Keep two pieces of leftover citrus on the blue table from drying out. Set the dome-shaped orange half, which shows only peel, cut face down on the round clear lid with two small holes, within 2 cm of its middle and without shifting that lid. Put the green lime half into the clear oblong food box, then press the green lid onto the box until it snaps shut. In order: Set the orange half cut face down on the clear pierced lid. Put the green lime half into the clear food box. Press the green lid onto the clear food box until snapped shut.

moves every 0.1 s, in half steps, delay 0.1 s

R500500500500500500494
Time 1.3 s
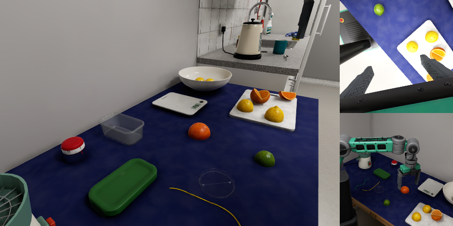C528 R607517388500600500451500587110e608455295

R485510500
R461526500500502500500
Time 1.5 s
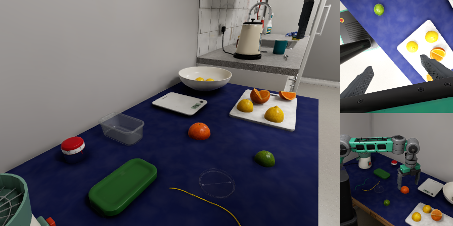C528 R607517388500600500451500587110e608455295

R436544500500504500500
R420554503500506500500
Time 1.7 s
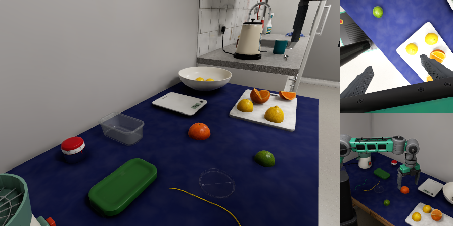C528 R602521388500600500452500588109e607455295

R412558503500510500500
R410560503500510500500
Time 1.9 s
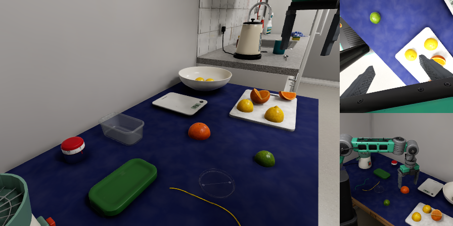C528 R594526389500600500454500589104e605455296

R410562503501510502500
R410560503501510502500
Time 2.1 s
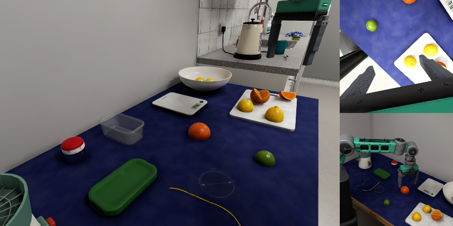C528 R584533389501600499457501590104e602456298

R411560501501512502500
R409560501501510502500
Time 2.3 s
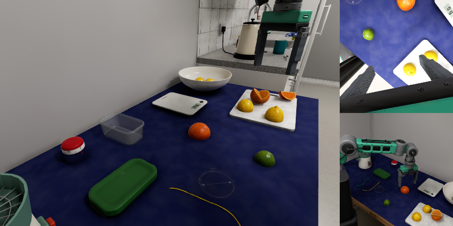C528 R575539389500600500461501592104e599458300

R412560503502510501500
R412560503502510499500
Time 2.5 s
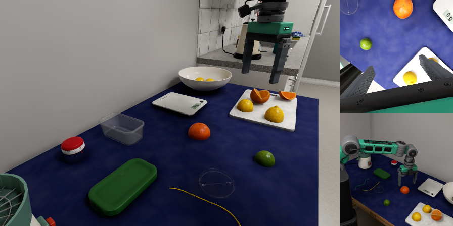C528 R564546389500600500465500594104e594461303

R409562501500510500500
R410560503501510502500
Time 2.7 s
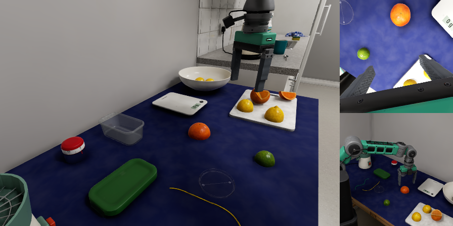C528 R557551389501600500468500595104e591462304

R412560503501512502500
R412560503501512502500
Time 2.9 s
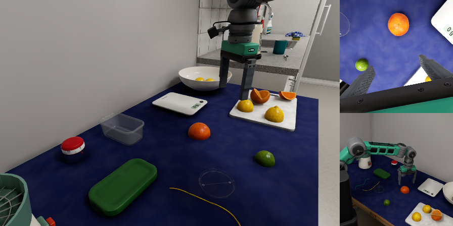C528 R548557390501600500472500596104e587466307

R412564503501510502500
R418564503501508502500
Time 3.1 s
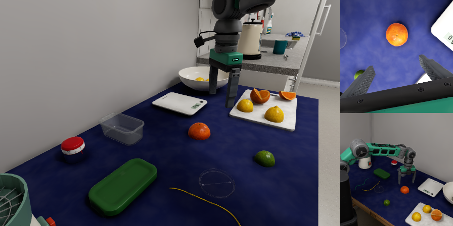C528 R539564390501600500476501597104e582470310

R436562502501506502500
R459556502
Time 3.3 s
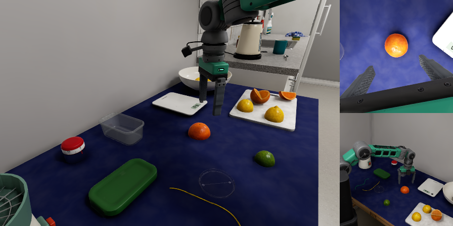C528 R529572390500600499479501598104e576478314

R482538501
R494518500
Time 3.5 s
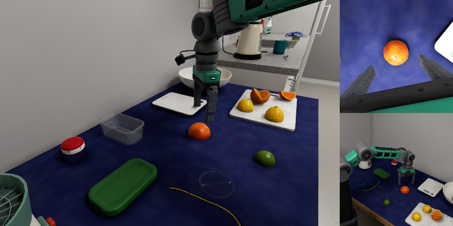C528 R527576390500600499479501598104e575479315

hold
hold
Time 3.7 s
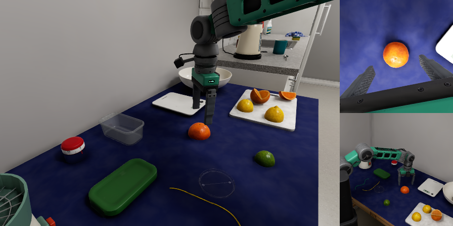C528 R527577390500600500479500598104e574480315

R500502500
R498520499
R494542500
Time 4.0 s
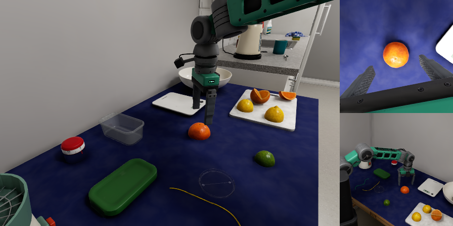C528 R527577390500600500479500598104e574480315

R494558500
R496560499
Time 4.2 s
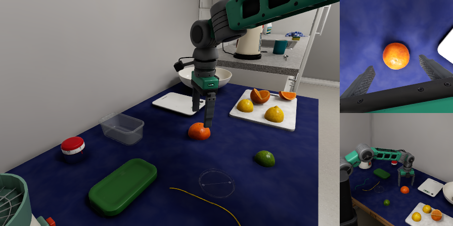C528 R526581390500600500479500598104e574482316

R498548499
R499536498
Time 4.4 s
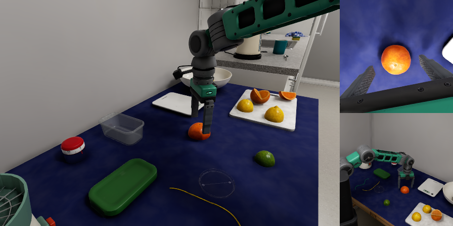C528 R526587390500600499479501598104e573485317

R500518500
R500508500
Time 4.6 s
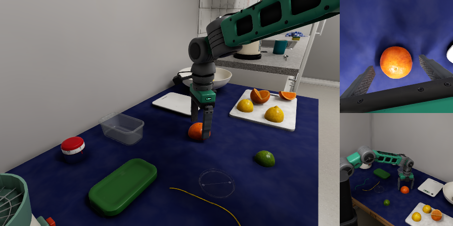C528 R526591390500600500479500598104e572486318

hold
hold
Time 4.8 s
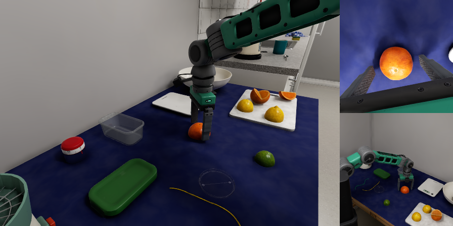C528 R526592390500600500479500598104e572487318

R500498500
hold
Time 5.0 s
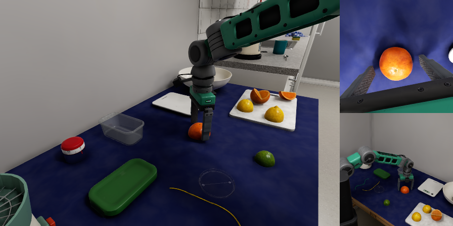C528 R526592390500600500479500598104e572487318

R500500500500500500464
R500500500
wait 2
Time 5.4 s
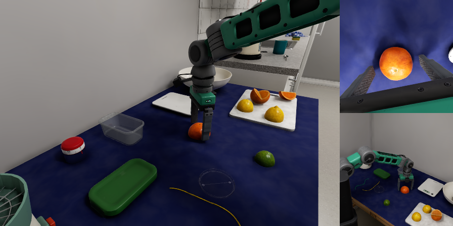C528 R526592390500600500479500598104e572487318

hold
hold
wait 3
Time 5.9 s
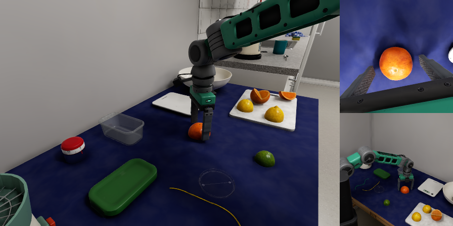C528 R526592390500600500479500598104e572487318

hold
hold
